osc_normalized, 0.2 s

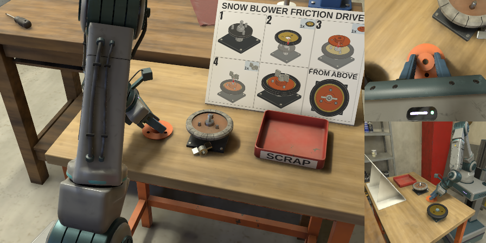R 532 169 26, 50 -36 -79, -58 -82 0, 36. Camera -225 -336 718, 69 39 -60, 48 -88 -2

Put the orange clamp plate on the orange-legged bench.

[0.000, 0.000, -0.016, 0.000, 0.000, 0.000, 0.55]
